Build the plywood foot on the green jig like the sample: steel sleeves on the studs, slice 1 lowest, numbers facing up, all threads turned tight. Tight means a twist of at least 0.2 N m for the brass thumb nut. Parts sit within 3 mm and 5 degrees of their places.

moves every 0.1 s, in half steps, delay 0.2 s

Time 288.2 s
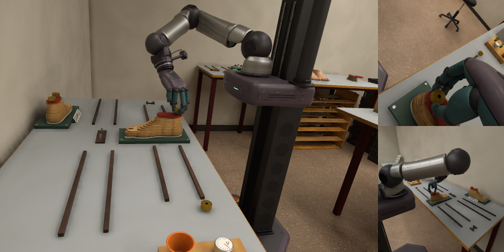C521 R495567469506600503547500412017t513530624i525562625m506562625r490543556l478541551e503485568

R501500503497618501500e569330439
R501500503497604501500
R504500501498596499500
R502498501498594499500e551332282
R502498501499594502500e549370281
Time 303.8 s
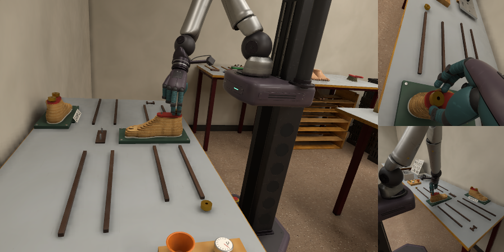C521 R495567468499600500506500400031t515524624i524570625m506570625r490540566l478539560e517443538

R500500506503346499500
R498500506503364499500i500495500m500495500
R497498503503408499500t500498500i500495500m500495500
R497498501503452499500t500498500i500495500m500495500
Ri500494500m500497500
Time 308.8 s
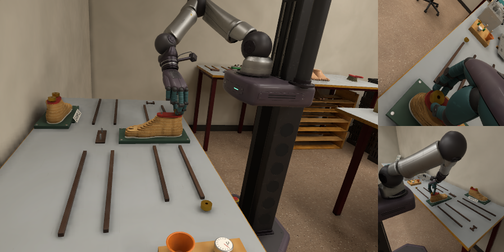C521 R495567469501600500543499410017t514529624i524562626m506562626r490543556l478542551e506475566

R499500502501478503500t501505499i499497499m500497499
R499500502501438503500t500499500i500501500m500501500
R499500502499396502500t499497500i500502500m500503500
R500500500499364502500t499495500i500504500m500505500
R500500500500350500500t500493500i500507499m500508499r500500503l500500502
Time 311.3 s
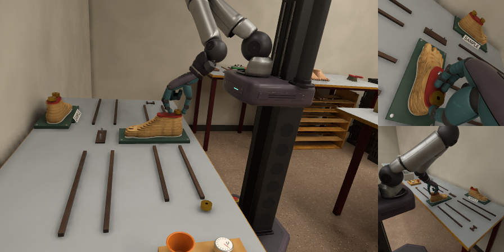C521 R495567469501600501403501474031t515524625i524570625m507570626r490540566l479539560e502460545

R501498503497362501500
R499496502496366500500
R497494501496366500500
R496494500496362500500
R497494503498354499500
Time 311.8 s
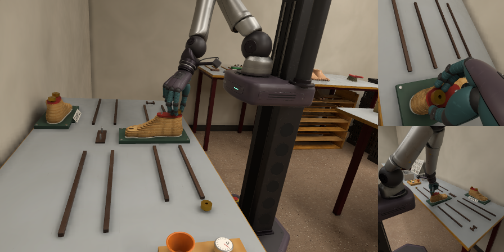C521 R495567468500600501467501406031t515524625i524570625m507570626r490540566l479539560e518445546

R498496506501348498500
R500498506501346498500t500501499i500496500m500494499
R500500506503346499500e431540430
R498500506503364499500i500496500m500495500
R497498503503408499500t499499500i500496500m500496500
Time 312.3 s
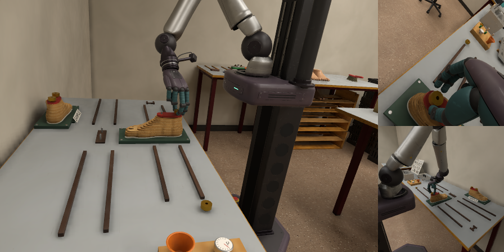C521 R495567468499600499564500423027t516525624i524568625m507566625r490540566l479539560e509446530

Ri500496500m500496500
R499498502i500496500m500495500
Rt500501500i500499500m500499500
R499500502t501509499i499496499m500496498r500501498l500500499
R499500502500500500500t502519495i498492497m499491495r500500497l500500497
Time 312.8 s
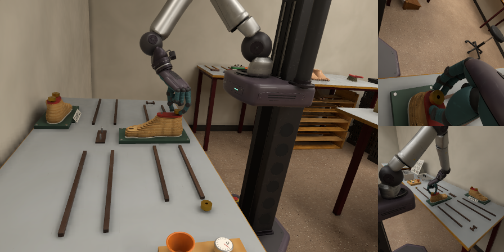C521 R495567469500600500589500455024t515524624i524563626m507563626r490540566l479539560e504449524

Rt503527491i498487495m499487493r500500497l501500497
R499498502500502500500t502523491m499487494r500500497
R499498502500522500500t502522493i498487496m500487495r500500497l501501497
R499498502500550500500t502519494i498489497m500488496r500500497
R499498502500588500500t501517495i498490497m500489496r500500497
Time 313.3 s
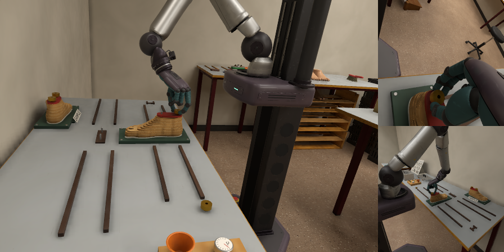C521 R495567469500600500588500453017t515530623i524562625m506562625r490540562l479539556e504449525

R499498502500618500500t502520493i498489496m499488495r500501497l500500498
R499498502500638500500t502523492i498487496m499486494l500500498
R497498501499648502500m499487494r500501497l500500498
R497500501499648502500t501516495i498491497m499491496l500501498
R499500504500644500500t501518494r500501498
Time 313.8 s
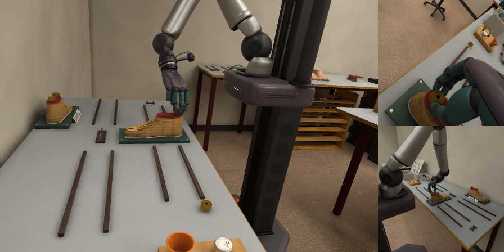C521 R495567468500600500532500405017t516529624i524561625m506561625r490541558l479540553e513444534

R500500506503640499500t501522493i498490497m500491496l500501499
R502500507503638499500t501526491i498489496m500490496r500502499l500501499e489560594
R502500507502640501500t501527490m500490495e458558546
R500498504499644502500m499488495
R499498502499648504500t502524491i497487495m499487494r499501500
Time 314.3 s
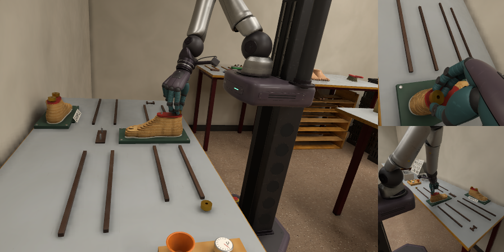C521 R495567469502600501439502421017t516530624i525562625m506561625r490543556l478542551e516449550

R499498502499652504500e395542384
R499498502501652503500
R501498503503652503500e414544353
R502498501504652501500
R502498501504652501500t501526490m500490495
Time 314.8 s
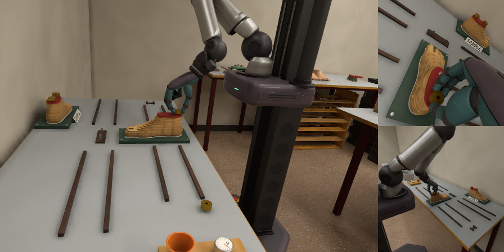C521 R495567469501600499401501512017t516528624i524561625m505559624r490543556l478542550e498457531

R502498501504652501500e455546412
R502500501502652501500
R503500499503652499500
R503498499503652499500
R503498499503652499500e481534505
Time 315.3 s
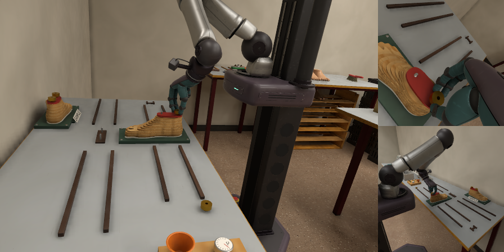C521 R495567469500600499461501592017t514528624i524560625m506560625r490543556l478542550e490466515

R503500499500652500500
R500500500500652500500e487532551
R500500500500652500500e492530570
R500500500500654500500
R498500499500654500500
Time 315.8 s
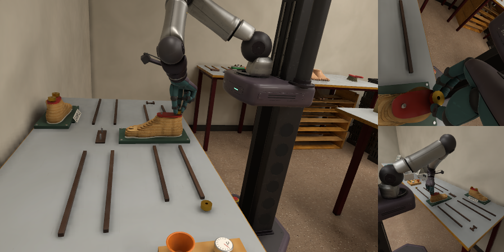C521 R495567469500600500567500574017t513528623i524560625m506560625r490543556l478542550e487472520

R498500499500654500500
R498500499497654501500e534518629
R498500499497654501500t507526491i498490497e542540652
R496500499497654501500e554556665
R496498499498634499500e557538634
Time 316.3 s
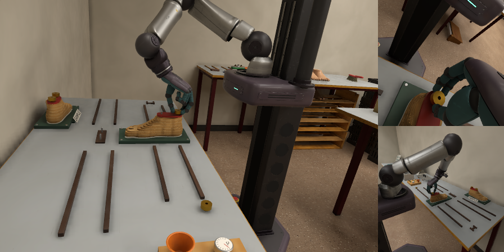C521 R495567469500600501599500489017t510529623i524560624m506562625r490543556l478542550e491474542

R496498499498590499500t509525491i498489496m500486494
hold
Rt513525491m499484493
hold
Rt514525491i497488495
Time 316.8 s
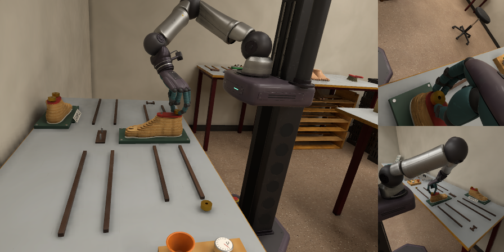C521 R495567469501600501576499436016t508530623i524560625m506562625r490543556l478542550e499478558

R497500501499504504500
R497500501499522504500e513510522
R497500501499542502500t513525490m501487494e526506538
R496500499499558502500
R496500499499564502500
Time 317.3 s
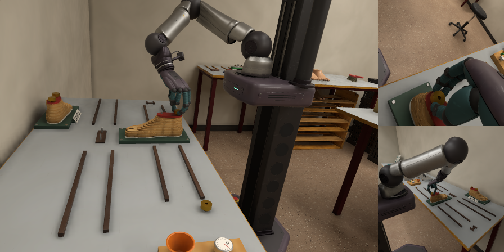C521 R496567469501600500570500429016t514530623i524560625m505562625r490543556l478542550e500479561

R496498499499550502500t507524491m499485493
R497498501499532502500
hold
hold
R494500498
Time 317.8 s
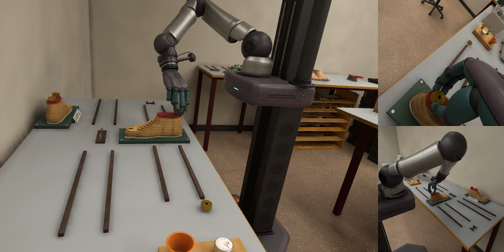C521 R496567469501600500547500412016t517531623i524560625m506563625r490543556l478542550e506475565

hold
Rt501522492m499483493
R494500500499510502500
R494500500499530502500
R492500499499552502500e530464505
R492500499501564503500e535454503
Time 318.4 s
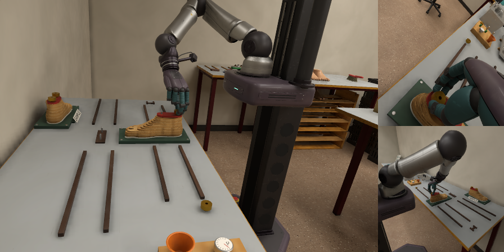C521 R496567469501600500539500408015t518531623i523559624m506563626r490543556l478542550e507474565

R492498499499560502500t502523492i498490497m500483492e533454498
R487498499499542504500t499521492i498492497m499482491e522464493
Re512480496
hold
Rt498520492i499494498m500481491
